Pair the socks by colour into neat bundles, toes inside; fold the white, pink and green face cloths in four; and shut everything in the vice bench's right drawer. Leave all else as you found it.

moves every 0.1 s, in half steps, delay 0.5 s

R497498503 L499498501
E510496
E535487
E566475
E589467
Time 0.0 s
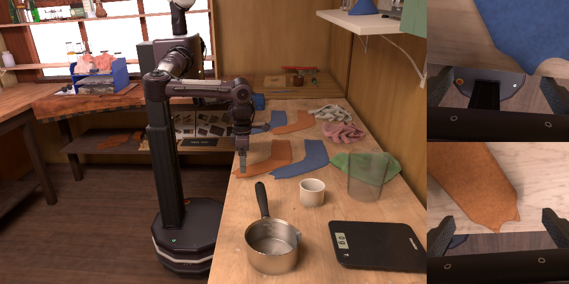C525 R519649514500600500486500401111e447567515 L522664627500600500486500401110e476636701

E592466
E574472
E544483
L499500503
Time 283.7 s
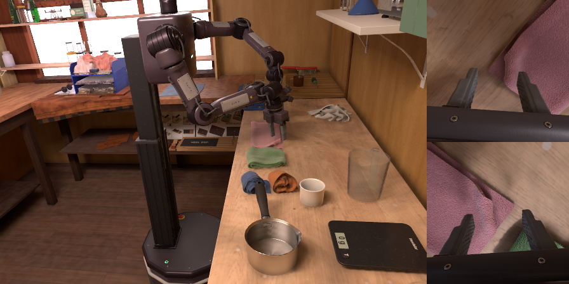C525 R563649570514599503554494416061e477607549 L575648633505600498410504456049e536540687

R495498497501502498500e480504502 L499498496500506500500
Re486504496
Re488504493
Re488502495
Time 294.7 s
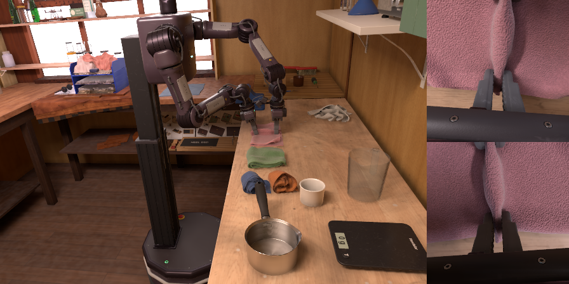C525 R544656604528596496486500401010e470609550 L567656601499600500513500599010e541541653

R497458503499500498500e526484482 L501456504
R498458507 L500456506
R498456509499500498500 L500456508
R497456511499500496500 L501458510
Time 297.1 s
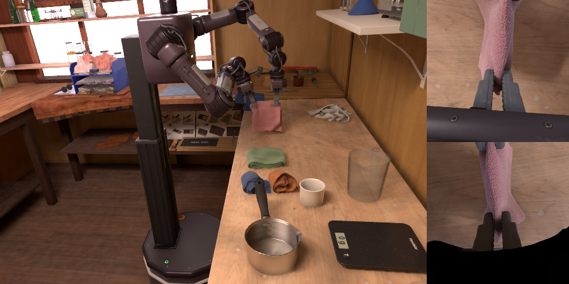C525 R544624609537593494487499401010e498593536 L568623606499600500514500599010e539520666

hold
L500498500
hold
hold
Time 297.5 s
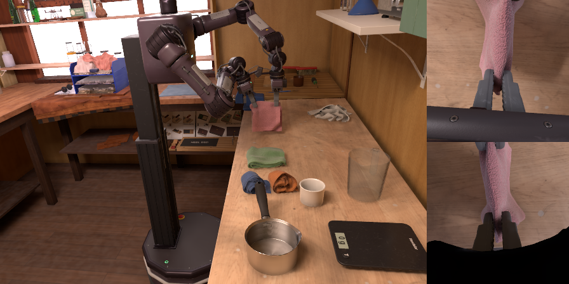C525 R544624609537593494487499401010e498593536 L568623606499600500514500599010e539520666

hold
hold
hold
hold
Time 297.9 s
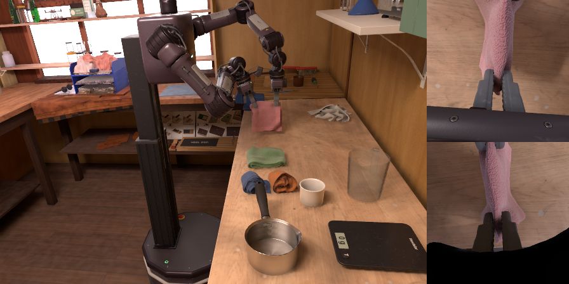C525 R544624609537593494487499401010e498593536 L568623606499600500514500599010e539520666

hold
R496502501 L501504502
R497506505502500499500 L502508506501500498500
R497514511 L501516510
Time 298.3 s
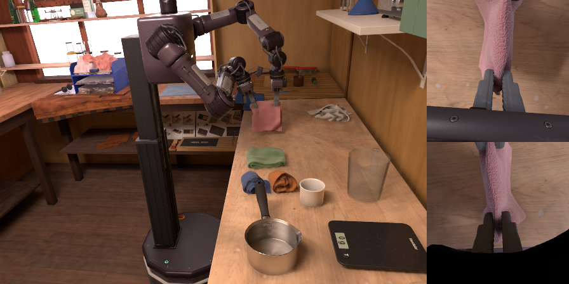C525 R544624609537593494487499401010e498593536 L568623606499600500514500599010e539520666

R495520512 L501524512499498496500e502508499
R495522505502500499500 L501526504
R495522495 L500522494499500498500
R493518481501500502500 L499518482
R492512471 L498514471
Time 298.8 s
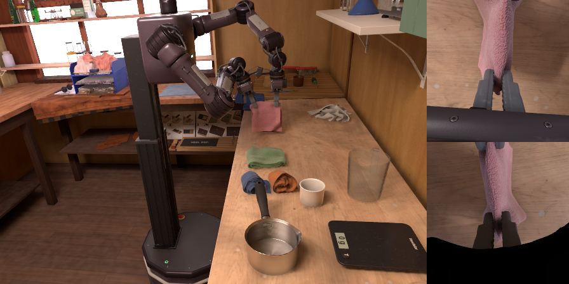C525 R544625610537593495487500401010e497594538 L568624607499600501514500599010e539521666

R491510467 L497510468
R491510469501500502500 L497510468
R492512471 L498512469
R491514474501500502500 L496514472
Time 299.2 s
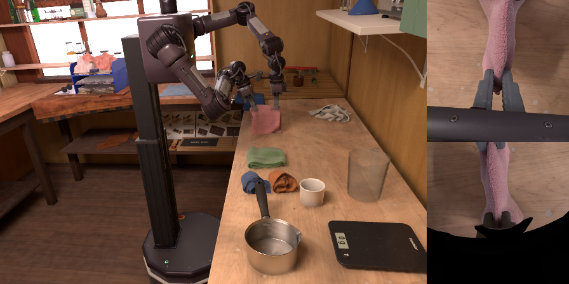C525 R544629611537593495487501401010e495596538 L568629608500600500513500599010e540523666

R491516474 L497516474
R491518474499500502500 L499518475
R493520475499500504500 L499518475
R494520477 L499518475
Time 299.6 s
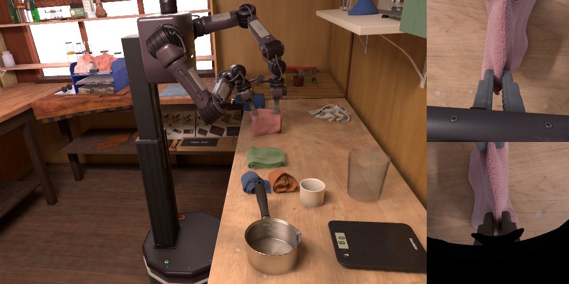C525 R543632604536593496487501401010e489599533 L567632600500600500513500599010e540526659

R492520477501500502500 L498520478
R492520477501500502500 L498522478
R492522477499500504500 L498522478
R492522477 L498522480
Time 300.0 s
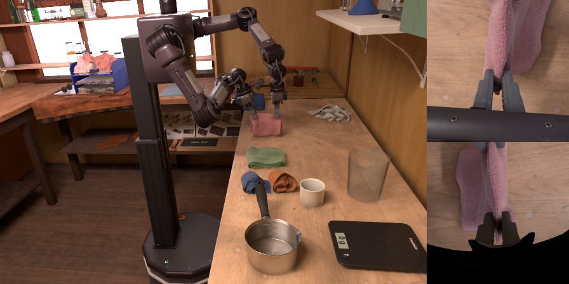C525 R543635599535594496487500401010e485600530 L566636595500600500513500599010e541528654

R492522477501500502500 L498522480
R492524477501500504500 L498522480
R492524479499500504500 L498522480
R491524482499500504500 L498524480
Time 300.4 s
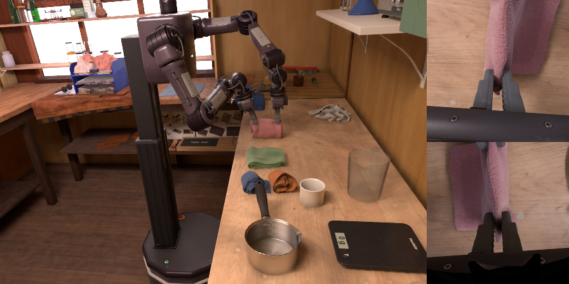C525 R542641593532595496487501401010e477604530 L566641590500600500513500599010e540533648

R493526481 L499526482
R493526483499500504500 L500526484
R494526485499500504500 L500524485
R492526486499500504500 L500524485
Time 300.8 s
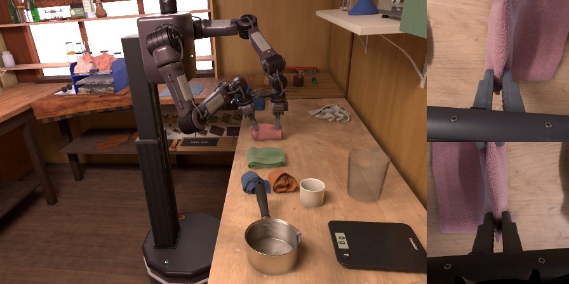C525 R541646588530595497487501401010e469607531 L565646585500600500513500599010e539537643

R492522488 L499520490
R493516491499500502500 L501512496e496524493
L502506499
hold
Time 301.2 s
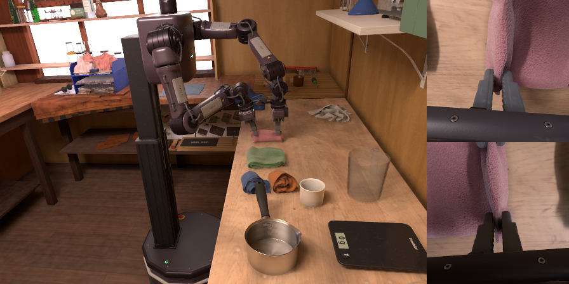C525 R541651584528596497487501401010e461609535 L565651581500600500513500599010e537542637

hold
hold
hold
hold
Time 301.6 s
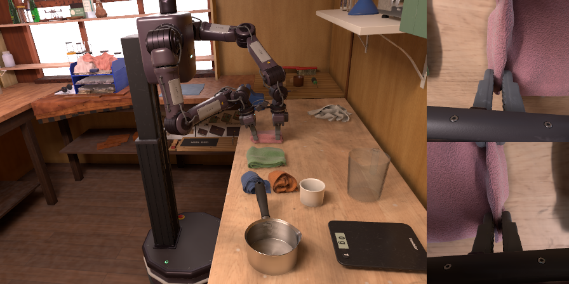C525 R540654582526596497487501401010e458610538 L564655579500600500513500599010e536545636

Re484502496
Re476500490
Re473500487
Re468500484
Re463500479
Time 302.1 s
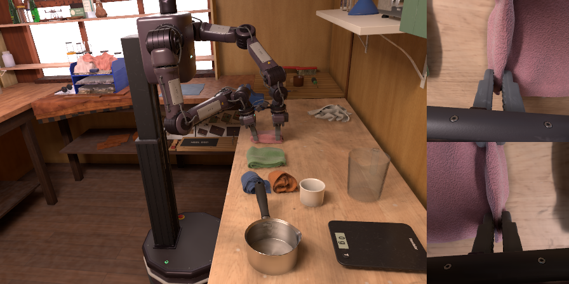C525 R540655582526597497487501401010e458610538 L564655579500600500513500599010e536546636

Re458498476
Re454498476
Re451498474
Re449498473
hold
L500502500
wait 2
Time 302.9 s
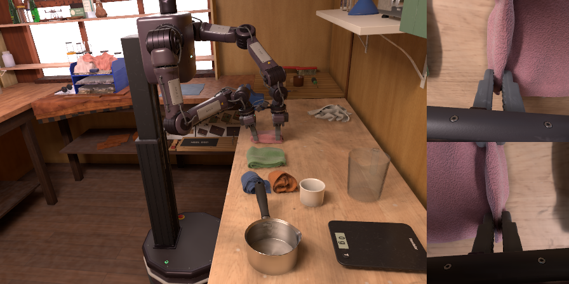C525 R540655582526597497487501401010e458610538 L564655579500600500513500599010e536546636

R493496504500500500500 L500492506
R495488512e505502509 L501482512
R497474519499500496500e513502509 L503468520
R498458523498500494500e519500507 L505454526
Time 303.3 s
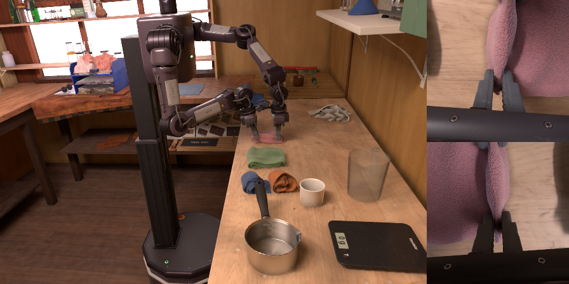C525 R541654582526597496486500401010e452610533 L565655579500600500513500599010e536546636

R499450525498498494500e521500507 L506448528
R499450525498498494500 L504446528498498499500
R500450521496498495500 L505446526
R500448521496496495500 L506444523498496499500
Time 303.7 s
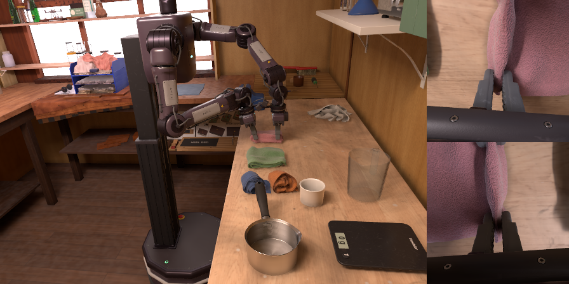C525 R541653583527596496486500401010e453610533 L564653580500600500513500599010e538543639

R501446518496494495500 L506444521496494499500
R502446514495490495500 L506446521494492500500
R503452510491484496500 L506452521492486500500
R504460505487480499500 L506460521490480501500
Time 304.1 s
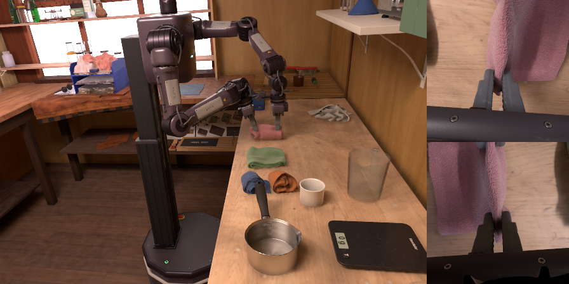C525 R541642588532595496487500401010e458610534 L565642586501600499512501599010e540535648

R503472497485476500500 L505470519485476500500
R504482491485474500500 L504480513483474499500
R504488486485474500500 L503488510485472498500
R504490484483472499500 L502490506485472498500
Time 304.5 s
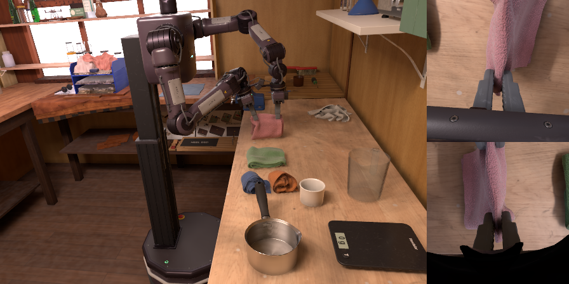C525 R542632591536593494492497400010e461610535 L566632590501600497509503600010e541530655

R503492482483472499500 L500490506484472496500
R503492482485474498500 L500492506484472496495
R503494482487474497500 L500494506486474496500
R505496482486472496500 L501494504486474494500
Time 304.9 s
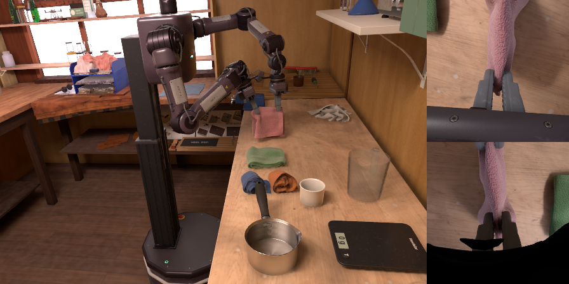C525 R544625591538592492509487401010e464610538 L567625593502599487492513599010e541529667

R507496481486472496500 L501496502486472494500e492506529
R507496481486474496500 L501496502488472493500
R508498483486474496500 L502498501490472493500
R512498482486472496500 L502498499490472493500
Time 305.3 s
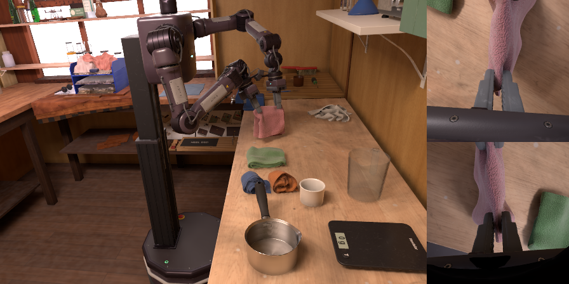C525 R545624587541590489530475408010e464609536 L568623595509597475469526592009e539532680

R515498479488472495500 L504500499490472493500
R517498479489474497500 L505498496488472495500
R521500478489474497500 L507498496488472495500
R523500479488474495500 L507500496490472494500
